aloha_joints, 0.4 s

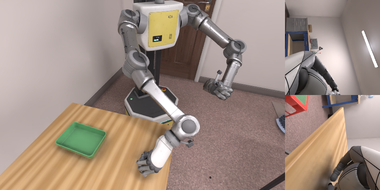R joints 72 31 -94 43 47 -91 65, 770 -441 707, -47 -55 -69, 73 -68 5, 1, tips 18 38 122, 19 63 123, 7 47 80, -11 43 71. L joints 59 34 -82 77 -90 -56 -85, 680 -42 904, 9 -78 62, -99 -12 0, 0, tips 17 -39 134, 18 -61 135, 7 -49 68, -11 -47 60. Torso joints 544. Camera 1016 -536 1273, -70 30 -64, 40 92 -1
[1.033, 0.601, -1.439, 1.349, -1.571, -0.974, -1.489, 0.00, 0.017, -0.039, 0.134, 0.018, -0.061, 0.135, 0.007, -0.049, 0.068, -0.011, -0.047, 0.060, 1.259, 0.547, -1.633, 0.747, 0.817, -1.594, 1.128, 0.01, 0.018, 0.038, 0.122, 0.019, 0.063, 0.123, 0.007, 0.047, 0.080, -0.011, 0.043, 0.071, 0.544]

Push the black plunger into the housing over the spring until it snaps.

[1.033, 0.601, -1.439, 1.349, -1.571, -0.974, -1.489, 0.00, 0.014, -0.074, 0.117, 0.024, -0.027, 0.116, 0.007, -0.049, 0.068, -0.011, -0.046, 0.060, 1.257, 0.556, -1.630, 0.766, 0.814, -1.601, 1.135, 0.01, 0.018, 0.038, 0.122, 0.019, 0.064, 0.123, 0.006, 0.047, 0.080, -0.011, 0.043, 0.071, 0.544]
